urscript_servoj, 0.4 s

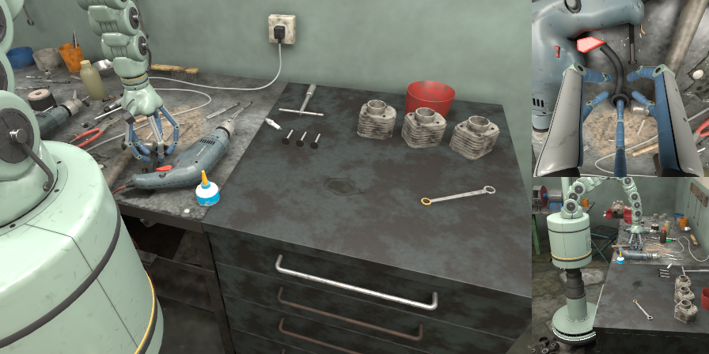R joints -14 20 -2 23 4 9 -39, 473 119 24, 0 0 -100, 61 79 -1, 47, tips 0 -30 191, 28 -9 191, 17 24 191, -17 24 191, -28 -9 191. Torso joints 239. Camera -173 -436 598, 71 28 -65, 32 -95 -5
servoj([-0.2380, 0.3500, -0.0307, 0.4094, 0.0629, 0.1531, -0.6812])
rq_move(189)
set_thumb([0.000, -0.030, 0.191])
set_index([0.028, -0.009, 0.191])
set_middle([0.017, 0.024, 0.191])
set_ring([-0.017, 0.024, 0.191])
set_little([-0.028, -0.009, 0.191])
set_torso([0.239])

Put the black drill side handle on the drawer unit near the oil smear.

servoj([-0.2388, 0.3565, -0.0298, 0.4112, 0.0625, 0.1409, -0.6818])
set_index([0.029, -0.009, 0.191])
set_little([-0.029, -0.009, 0.191])
